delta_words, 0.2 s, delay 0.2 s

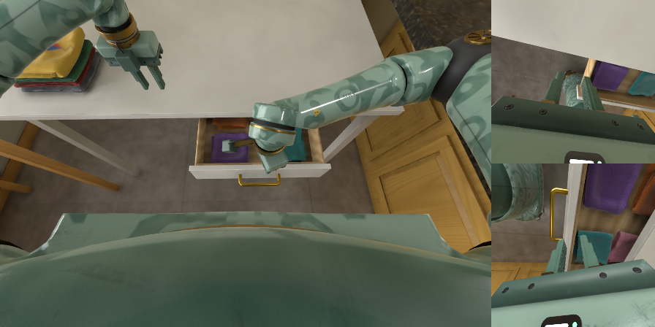R 51 469 198, 2 99 12, -37 -11 92, 26. L -243 371 368, 0 100 0, 100 0 2, 32. Base. Head 0 69. Camera 1291, 0 93 36, 100 0 0

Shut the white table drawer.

R left 3 down 10 near 30 tipaway 3 cw 16 tipleft 3 B500500500
